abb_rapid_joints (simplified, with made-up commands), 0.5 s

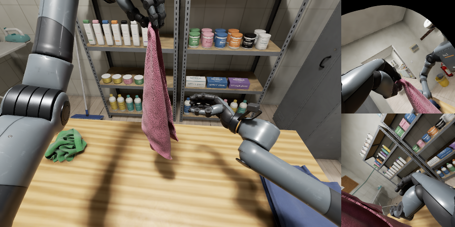R joints 12 58 -32 124 24 -10 120, 563 -77 1158, 16 99 -7, 98 -16 -7, 40, tips 17 18 123, 26 75 125, 6 75 124, -15 75 121. L joints 80 25 2 58 121 -112 -43, 550 44 1408, -34 -56 -76, 37 66 -65, 0, tips 16 -45 121, 25 -59 125, 6 -56 124, -13 -51 121. Torso joints 746. Base. Head 0 42. Camera 134 0 1507, 74 0 -67, 0 -100 0
T_ROB_R: MoveAbsJ [11.6,57.5,-32.2,124.0,24.3,-10.1,120.4], v10, fine, tool0;
T_ROB_R: g_MoveTo 40.3;
T_ROB_R: Set_thumb [16.5,18.3,123.3];
T_ROB_R: Set_index [26.1,75.2,124.8];
T_ROB_R: Set_middle [5.6,75.1,124.5];
T_ROB_R: Set_ring [-15.1,75.3,120.9];
T_ROB_L: MoveAbsJ [79.8,24.8,1.7,57.9,121.2,-112.2,-42.7], v10, fine, tool0;
T_ROB_L: g_MoveTo 0.0;
T_ROB_L: Set_thumb [15.8,-44.6,121.1];
T_ROB_L: Set_index [24.6,-58.8,125.0];
T_ROB_L: Set_middle [5.6,-55.7,124.1];
T_ROB_L: Set_ring [-12.9,-51.2,121.0];
Set_torso [745.6];
Set_base [0.0,0.0,0.0];
Set_head [0.1,42.1];

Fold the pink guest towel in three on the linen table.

T_ROB_R: MoveAbsJ [9.4,33.7,-31.5,124.5,1.9,-30.9,124.6], v200, fine, tool0;
T_ROB_R: g_MoveTo 35.6;
T_ROB_R: Set_thumb [16.6,22.8,123.4];
T_ROB_R: Set_index [26.1,73.2,124.8];
T_ROB_R: Set_middle [5.6,73.1,124.5];
T_ROB_R: Set_ring [-15.1,73.3,120.9];
T_ROB_L: MoveAbsJ [79.9,24.8,1.6,57.8,121.1,-112.2,-42.7], v10, fine, tool0;
T_ROB_L: Set_thumb [20.5,-65.5,111.0];
T_ROB_L: Set_index [22.6,-40.3,117.0];
T_ROB_L: Set_middle [5.6,-48.4,120.5];
T_ROB_L: Set_ring [-13.0,-51.2,121.1];
Set_head [0.2,42.3];
